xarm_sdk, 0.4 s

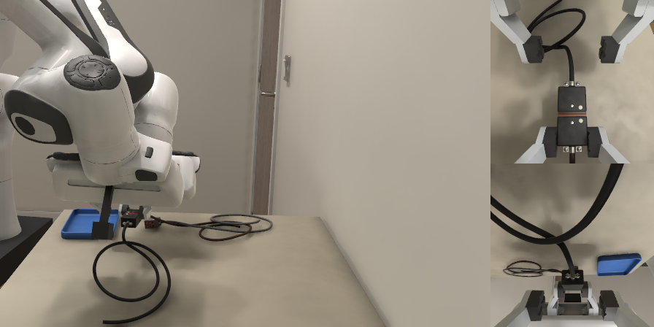R 513 -49 110, 0 55 -84, -100 -1 0, 50. L 512 27 88, 0 -68 -73, -100 -1 0, 25. Camera 763 -928 405, -6 97 -22, 100 7 5
right.set_servo_cartesian([512.9, -49.0, 110.0, -179.9, 33.2, -89.6])
right.set_gripper_position(531)
left.set_servo_cartesian([511.5, 26.5, 87.8, 179.8, -42.9, -89.4])
left.set_gripper_position(269)

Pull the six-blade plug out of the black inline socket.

right.set_servo_cartesian([512.1, -36.7, 97.3, -179.9, 33.2, -89.7])
left.set_servo_cartesian([511.6, 26.6, 87.9, 179.8, -42.9, -89.4])
left.set_gripper_position(0)
